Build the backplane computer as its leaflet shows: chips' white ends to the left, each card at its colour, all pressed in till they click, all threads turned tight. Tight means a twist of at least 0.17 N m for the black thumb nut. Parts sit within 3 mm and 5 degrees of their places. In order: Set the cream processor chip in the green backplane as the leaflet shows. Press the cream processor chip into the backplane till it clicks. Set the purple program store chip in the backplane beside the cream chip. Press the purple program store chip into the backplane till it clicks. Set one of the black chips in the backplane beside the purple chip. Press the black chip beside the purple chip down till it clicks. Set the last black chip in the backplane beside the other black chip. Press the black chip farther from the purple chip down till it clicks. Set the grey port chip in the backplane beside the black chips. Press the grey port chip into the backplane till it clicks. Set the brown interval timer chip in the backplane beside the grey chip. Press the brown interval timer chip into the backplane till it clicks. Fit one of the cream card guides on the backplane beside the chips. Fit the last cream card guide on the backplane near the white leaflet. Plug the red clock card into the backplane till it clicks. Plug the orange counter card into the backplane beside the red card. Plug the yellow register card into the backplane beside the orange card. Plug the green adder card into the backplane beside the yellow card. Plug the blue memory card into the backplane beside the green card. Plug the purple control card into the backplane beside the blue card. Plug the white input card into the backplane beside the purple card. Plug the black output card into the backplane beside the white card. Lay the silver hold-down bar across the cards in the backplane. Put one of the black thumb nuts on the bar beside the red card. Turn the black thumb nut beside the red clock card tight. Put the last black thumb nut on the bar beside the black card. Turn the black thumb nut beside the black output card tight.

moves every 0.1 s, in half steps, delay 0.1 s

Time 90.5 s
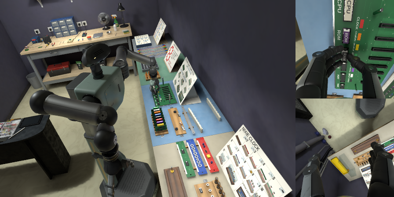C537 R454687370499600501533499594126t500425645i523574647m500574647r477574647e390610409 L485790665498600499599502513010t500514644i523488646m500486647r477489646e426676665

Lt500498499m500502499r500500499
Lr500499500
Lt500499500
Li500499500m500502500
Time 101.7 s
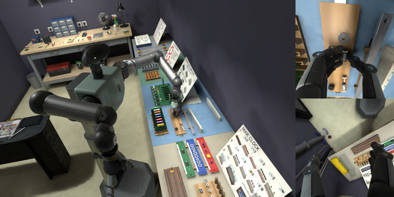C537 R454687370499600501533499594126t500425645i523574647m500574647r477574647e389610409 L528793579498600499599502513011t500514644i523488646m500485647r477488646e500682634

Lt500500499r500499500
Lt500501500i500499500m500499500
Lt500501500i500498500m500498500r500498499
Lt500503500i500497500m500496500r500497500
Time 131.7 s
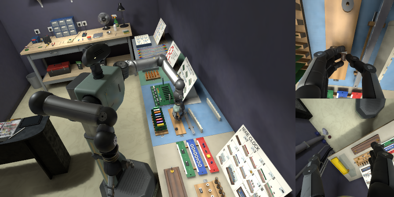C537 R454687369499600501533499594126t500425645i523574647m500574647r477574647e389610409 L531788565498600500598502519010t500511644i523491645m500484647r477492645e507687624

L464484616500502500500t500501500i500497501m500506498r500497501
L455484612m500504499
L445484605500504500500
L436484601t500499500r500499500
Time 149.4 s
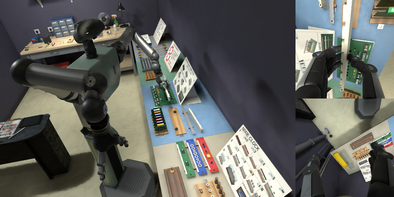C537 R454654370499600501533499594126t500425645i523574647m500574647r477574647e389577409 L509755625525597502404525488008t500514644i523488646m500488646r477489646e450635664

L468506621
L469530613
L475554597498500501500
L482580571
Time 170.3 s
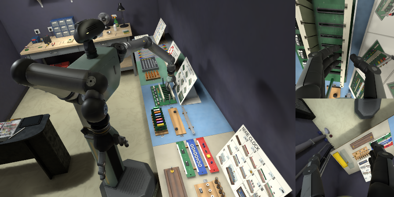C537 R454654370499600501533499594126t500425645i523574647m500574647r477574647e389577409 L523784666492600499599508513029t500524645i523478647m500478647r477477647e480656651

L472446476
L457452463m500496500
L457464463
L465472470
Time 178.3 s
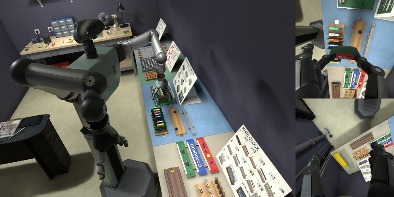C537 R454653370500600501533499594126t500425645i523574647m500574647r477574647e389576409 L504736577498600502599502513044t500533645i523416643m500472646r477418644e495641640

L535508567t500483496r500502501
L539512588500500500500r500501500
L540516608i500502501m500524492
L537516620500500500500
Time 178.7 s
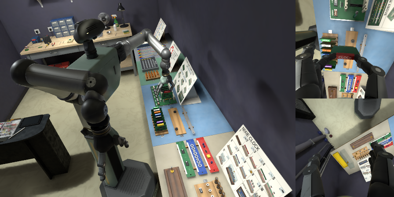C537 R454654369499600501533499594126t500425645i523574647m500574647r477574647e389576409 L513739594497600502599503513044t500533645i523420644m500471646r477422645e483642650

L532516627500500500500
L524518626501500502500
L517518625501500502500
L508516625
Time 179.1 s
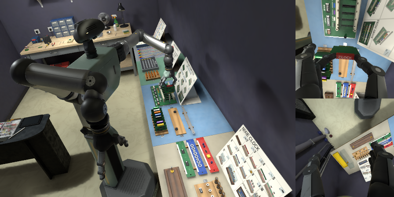C537 R454653370500600501533499594126t500425645i523574647m500574647r477574647e389577409 L520743621495600502599505513044t500533645i523421645m500471646r477422645e469643658

L495516625500500500500
L485516628e455506513
L478518627500500500500e461508512
L473518625501500502500e470504508
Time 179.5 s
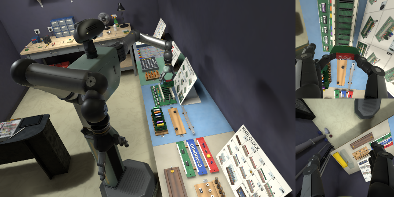C537 R454654370499600501533499594126t500425645i523574647m500574647r477574647e389577409 L519747649495600501599505513044t500533645i523421645m500471646r477422645e459644662

L470516624501500502500e480498505
L469516622e487500504
L469518618500500500500e499504503
L473532603
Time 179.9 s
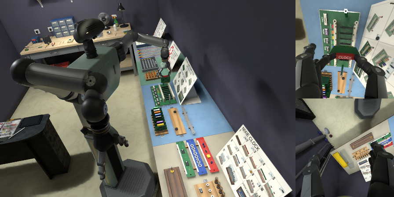C537 R454654370499600501533499594126t500425645i523574647m500574647r477574647e389576409 L512751676493600500599507513044t500533645i523421645m500471646r477422645e454644663

L478546582501500502500
L487550546
L496546515
L497526499
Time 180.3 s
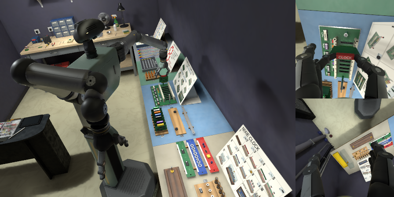C537 R454653370499600501533499594126t500425645i523574647m500574647r477574647e390577409 L509761691492600500599508513044t500533645i523421645m500471646r477422645e460645661

hold
hold
hold
hold
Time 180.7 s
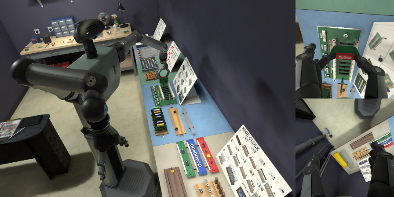C537 R454654370499600501533499594126t500425645i523574647m500574647r477574647e389577409 L509763691492600501599508513044t500533645i523421645m500471646r477422645e462645661

L499498498
hold
hold
hold
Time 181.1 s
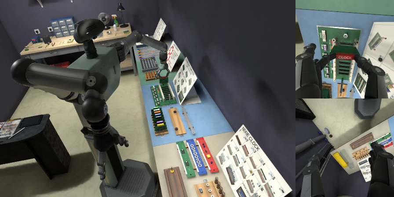C537 R454654370499600501533499594126t500425645i523574647m500574647r477574647e390577409 L509763690492600501599508513044t500533645i523421645m500471646r477422645e462645661

hold
hold
hold
L498498496
hold
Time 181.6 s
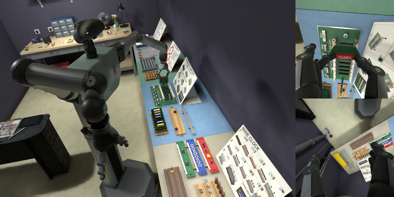C537 R454654370499600501533499594126t500425645i523574647m500574647r477574647e389577409 L509763690492600501599508513044t500533645i523421645m500471646r477422645e462645661

hold
hold
L496504496499500498500
L495510494
L498512496501500497500
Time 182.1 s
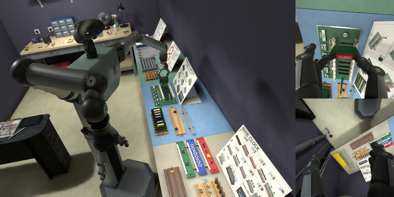C537 R454654370499600501533499594126t500425645i523574647m500574647r477574647e390577409 L509764690493600500599507513044t500533645i523421645m500471646r477422645e462645661

L501512497
L495512498501500493500
L488510499501500488500e473488509
L488506499502500490500
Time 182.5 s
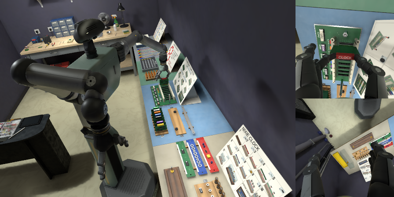C537 R454654370499600501533499594126t500425645i523574647m500574647r477574647e389577409 L509767689495600501599505513044t500533645i523421645m500471646r477422645e461646661

L493500499
hold
hold
L499510498
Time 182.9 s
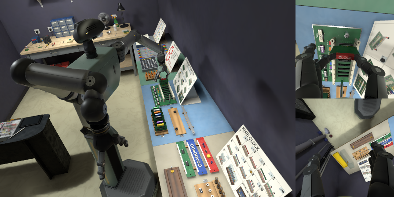C537 R454653370499600501533499594126t500425645i523574647m500574647r477574647e389577409 L507768689499600501599500513044t500533645i523421645m500471646r477422645e459644662

L497522499
L496524500
L496518500
L497516499
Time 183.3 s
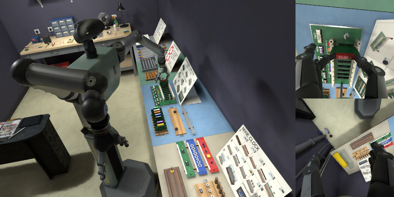C537 R454654370499600501533499594126t500425645i523574647m500574647r477574647e390576409 L508772689499600501599501513044t500533645i523421645m500471646r477422645e462645661

L499518498
L496522497
L496528497t500481495m500528491
L498528496t500478494m500532489
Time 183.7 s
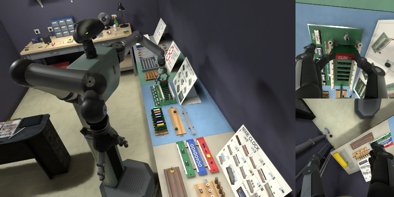C537 R454654369500600501533499594126t500425645i523574647m500574647r477574647e390576409 L507774690500600502599500513044t500533644i523421645m500471645r477422645e464646660

L498526496t500481495m500526492
L499512498t500493499m500509499
L499498498t500500501m500500501
L499496498t500501500m500499500
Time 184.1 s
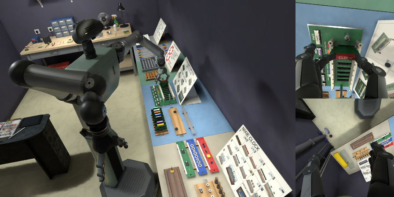C537 R454654369500600501533499594126t500425645i523574647m500574647r477574647e390577409 L507774690500600502599499513044t500533644i523421645m500472645r477422645e464646660

L498496496t500501500
Lt500501500m500500499
Lt500503500i500498499m500498500r500498499
L497496499t500506500i500491495m500494501r500491495
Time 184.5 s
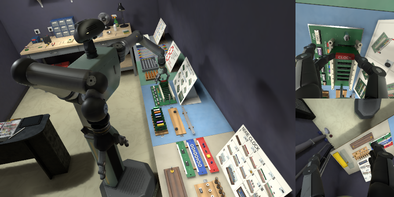C537 R454653370499600501533500594126t500425645i523574647m500574647r477574647e390577409 L508774689499600501599500513048t500535644i523421645m500469645r477422645e463646660

Lt500506500i500486492m500493501r500486493
Lt500504500i500486492m500495501r500482489
L497498499t500501501i500488491r500486491
L497486499i500492493r500489492
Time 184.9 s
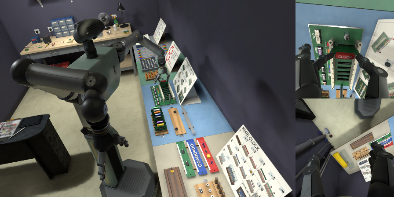C537 R454654370499600501533499594126t500425645i523574647m500574647r477574647e390576409 L508774689499600501599500513059t500540644i523409638m500463646r477410638e463646660

L497466499i500493494r500493495
L494458483i500491492r500496496
L489468454i500492493
L484482423i500496496
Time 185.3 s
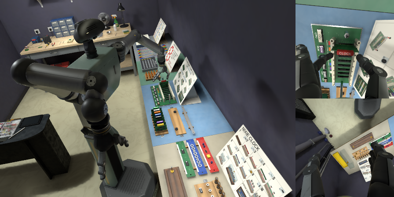C537 R454654370499600501533499594126t500425645i523574647m500574647r477574647e389576409 L507769688499600502599500513060t500540645i523402633m500462646r477398630e458644662

L481492398i500496496r500496496
L478496379r500496496
L477496373i500496496r500496496
L477496373r500496496
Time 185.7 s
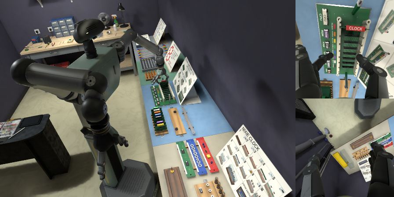C537 R454654370499600501533499594126t500425645i523574647m500574647r477574647e390576409 L504767668499600502599500513060t500540645i523401632m500462646r477401632e451641664

L476498376497500499500r500496496
L476498374r500496496
L476498376
L476498376
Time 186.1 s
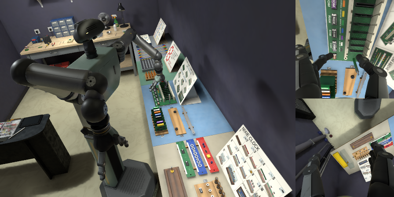C537 R454654370499600501533499594126t500425645i523574647m500574647r477574647e390576409 L499766640500600501599500513060t500540645i523401632m500462646r477402633e452641664

L476498376
L476498376498500501500r500496496
L476498376
L476500376
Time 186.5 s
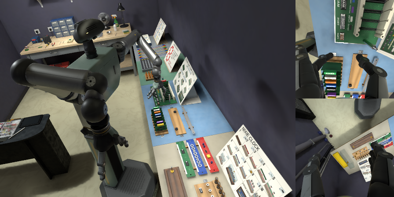C537 R454654370499600501533499594126t500425645i523574647m500574647r477574647e390576409 L495766613500600501599500513060t500540645i523401632m500462646r477402633e464645660

L476498376e603532442
L477498377498498501500r500496496e607534427
L480496387r500494494e601532419
L482506413e576532429
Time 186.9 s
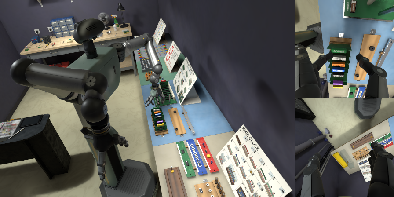C537 R454654370499600501533499594126t500425645i523574647m500574647r477574647e389577409 L490766586500600500599500514060t500540645i523401632m500462646r477402633e485652648

L488516448e547524450
L491520478r500496496e522518473
Le508508489
hold
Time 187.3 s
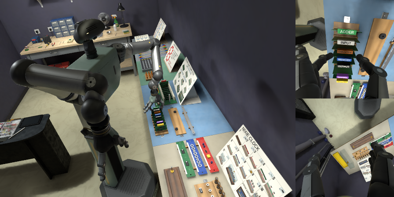C537 R454654369499600501533499594126t500425645i523574647m500574647r477574647e389577409 L488768573499600500599501514060t500540645i523401632m500462646r477401632e497657636

hold
L500500500
Lr500496496
hold
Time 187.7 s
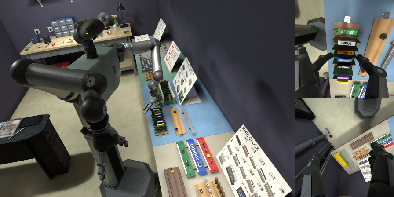C537 R454654370499600501533499594126t500425645i523574647m500574647r477574647e389577409 L487769573499600500599501514060t500540645i523401632m500462646r477402633e497658636

hold
hold
L498500505r500496496
hold
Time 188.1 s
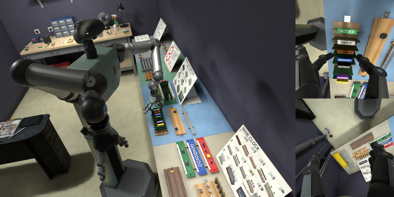C537 R454654370499600501533499594126t500425645i523574647m500574647r477574647e389577409 L488769573499600500599501514060t500540645i523401632m500462646r477402633e497658636

hold
hold
L499512503t500498499i500497497m500502500
L499524503503502501500t500492499i500498499m500511499r500497497
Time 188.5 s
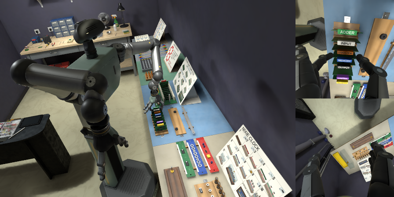C537 R454654370499600501533499594126t500425645i523574647m500574647r477574647e389577409 L488769573499600500599501514060t500540645i523401632m500462646r477402633e496658637

L499526503t500498499i500497497m500503500r500495496
L499522503t500492499i500499499m500512498r500497498
L498514501t500499501i500497497m500500501r500495496
L498506501t500496501i500498498m500502501
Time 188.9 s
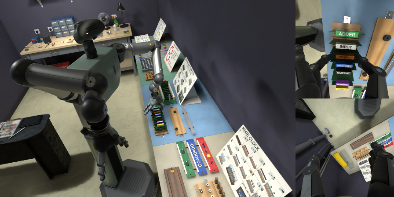C537 R454654370499600501533499594126t500425645i523574647m500574647r477574647e389577409 L488775574499600502599501513047t500535644i523399631m500470645r477400632e497660635

L498502501t500492499i500501500m500512498r500499499
L498502501t500481495i500506505m500529491r500503502
L498502501t500474491m500539483r500506505
Lt500476492i500506505m500536485r500507506
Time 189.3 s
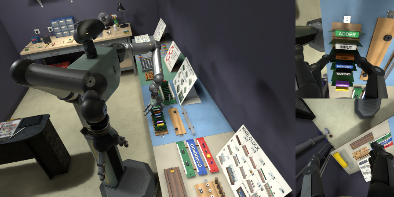C537 R454654370499600501533499594126t500425645i523574647m500574647r477574647e389577409 L488775573499600501599501513044t500533645i523401632m500471646r477402633e497661634

Li500506505m500535486r500506504
Lt500478494i500507505m500533488r500504503
L498496501t500480494i500507504m500531489r500503502
L498474501t500480495i500507504m500530490r500505503
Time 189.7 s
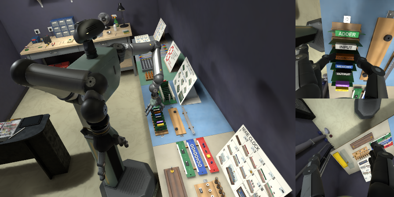C537 R454654370499600501533499594126t500425645i523574647m500574647r477574647e389577409 L488775574499600501599501513044t500532644i523408638m500471646r477409638e497661634

L498452501t500481495i500507504m500529490r500503502
L499440503i500507504r500503502
L500434504t500482495i500507504m500528490r500503502
L505418511i500506503m500528491r500502501e490456521
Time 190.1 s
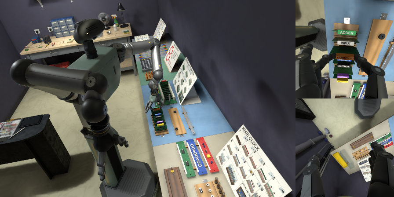C537 R454654370499600501533499594126t500425645i523574647m500574647r477574647e389577409 L488765574499600501599501513044t500532644i523417642m500471646r477413641e496657637

L513404522i500505502e477450529
L532408547e451450549
L548424570501500502500r500501500
L556450582
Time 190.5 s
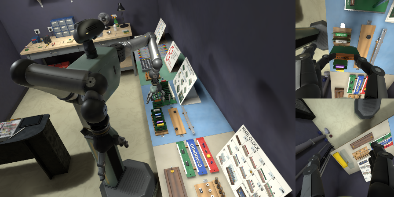C537 R454654369499600501533499594126t500425645i523574647m500574647r477574647e389576409 L493746580499600501599501513044t500532644i523422645m500471646r477415642e490647645

L554478578r500503501
L549494567501500502500t500483496m500527491r500504502
L544500558
L548504574r500504502
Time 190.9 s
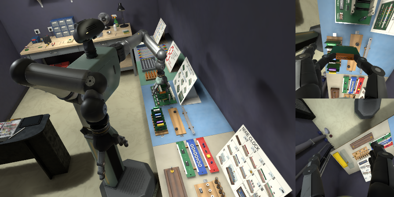C537 R454653370500600501533499594126t500425645i523574647m500574647r477574647e389576409 L504741596497600501599503513044t500532644i523423645m500471646r477418643e476643655

L551508593500500500500
L550508609
L541508618501500502500
L528508624501500502500
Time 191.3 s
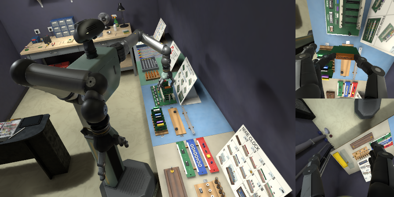C537 R454654370499600501533499594126t500425645i523574647m500574647r477574647e389576409 L515743617496600501599504513044t500532645i523423645m500471646r477421645e467643659

L520508626e463502511
L504508625500500500500e465506511
L489508626499502503500e462504510
L475508626
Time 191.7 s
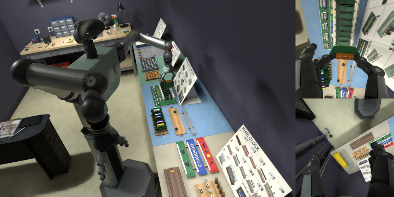C537 R454654370499600501533499594126t500425645i523574647m500574647r477574647e389577409 L519746644494600500599506513044t500532645i523423645m500471646r477421645e459643662

L467510623
L466510621
L469518613501500502500
L474544591
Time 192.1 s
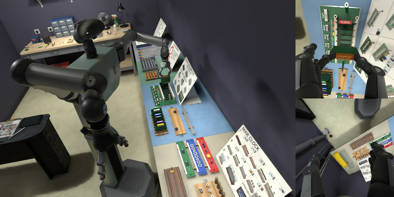C537 R454653370500600501533499594126t500425645i523574647m500574647r477574647e389577409 L512748672494600499599506512044t500532645i523423645m500471646r477421645e452643664

L485568556
L494568528
L496554506
L496528497
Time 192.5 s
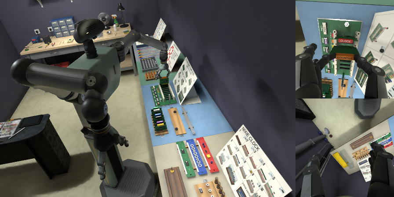C537 R454654370499600501533499594126t500425645i523574647m500574647r477574647e390577409 L510761683492600499599508512044t500532645i523423645m500471646r477421645e458644662

hold
hold
hold
hold
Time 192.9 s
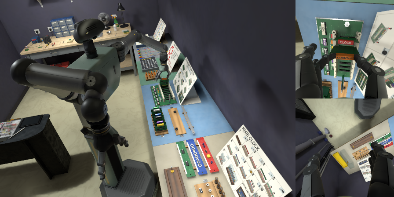C537 R454654370499600501533499594126t500425645i523574647m500574647r477574647e389576409 L509764683493600500599507512044t500532645i523423645m500471646r477421645e460644661

hold
hold
hold
hold
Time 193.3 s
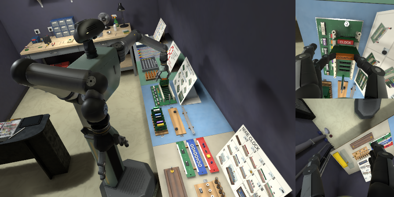C537 R454654370499600501533499594126t500425645i523574647m500574647r477574647e390577409 L509764683493600500599507512044t500532645i523423645m500471646r477421645e460644661

hold
hold
hold
L498496496
hold
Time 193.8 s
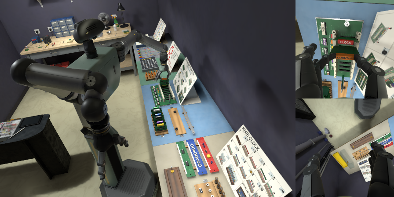C537 R454654370499600501533499594126t500425645i523574647m500574647r477574647e389576409 L509764683493600500599507512044t500532645i523423645m500471646r477421645e460644661

hold
hold
L497504499498498501500
L500510500496498502500
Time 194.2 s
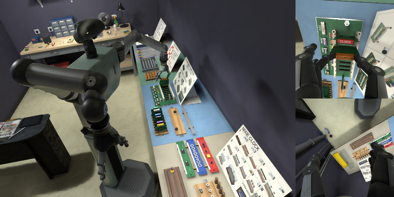C537 R454654370499600501533499594126t500425645i523574647m500574647r477574647e389576409 L509764682493600500599507512044t500532645i523423645m500471646r477421645e460644662

L503512501497500499500
L500512500
L493512499501500493500
L487510497501500488500
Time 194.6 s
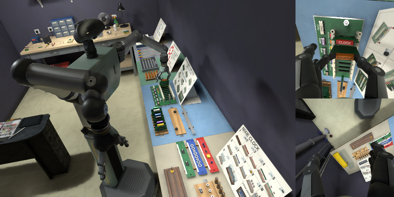C537 R454654370499600501533499594126t500425645i523574647m500574647r477574647e390577409 L510767682493600498599507513044t500532645i523423645m500471646r477421645e463645661

L488504499502500490500
hold
hold
hold
